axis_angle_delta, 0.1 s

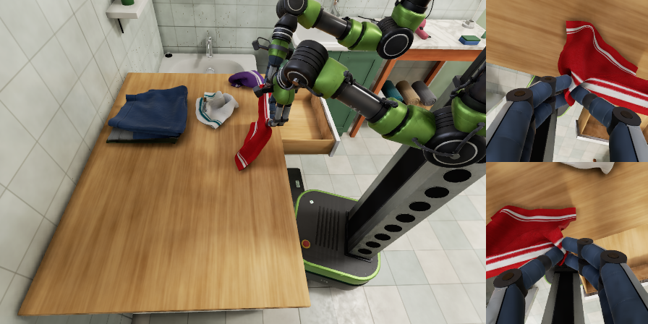R 490 -48 1060, 13 3 -99, 7 -100 -3, 0, tips 0 -13 145, 12 3 146, -12 3 147. L 432 135 1059, 7 3 -100, 49 -87 1, 0, tips 0 13 144, 12 -3 146, -12 -3 146. Base. Camera 380 705 1564, 15 -60 -78, -96 -28 3

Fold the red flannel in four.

right position: -0.8 1.1 1.9; rotation: 0.40 -0.40 -0.82 2.7; thumb: 0.0 2.3 -1.2; index: 0.0 -1.7 -0.9; middle: 0.0 -2.0 -1.1
left position: -0.7 1.1 1.9; rotation: 0.46 -0.89 0.00 1.4; thumb: 0.0 -2.2 -1.1; index: 0.0 1.7 -0.9; middle: 0.0 1.7 -0.9
base: 0.0 0.0 0.0
